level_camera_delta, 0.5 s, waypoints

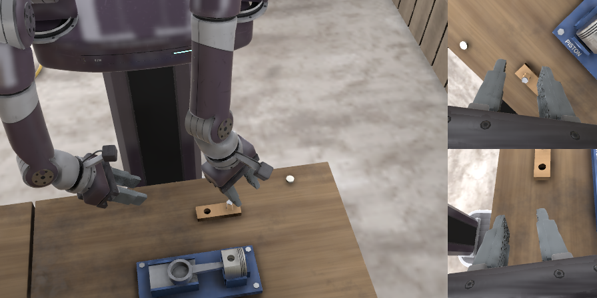R -180 955 686, 67 70 26, 36 0 -93, 36. L 39 915 657, 28 96 6, -71 25 -65, 40. Base. Camera 1052, 0 77 64, 100 0 0

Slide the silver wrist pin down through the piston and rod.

R633503505499495503500 L560511568493560530500 B500500500
